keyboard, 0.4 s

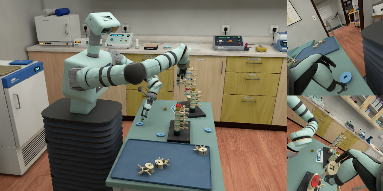R 188 444 1350, -14 99 6, 46 1 89, 25, tips 14 14 104, 13 65 105, 6 38 53. L -16 674 1387, -37 93 -1, -2 1 100, 35, tips 13 -6 104, 13 -72 105, 5 -36 62. Base. Camera 724, 0 36 93, 100 1 0

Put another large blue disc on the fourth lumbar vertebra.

R> a1 f14 x15 L> a5 f7 x6 thumb 0 -5 0 index 0 4 0
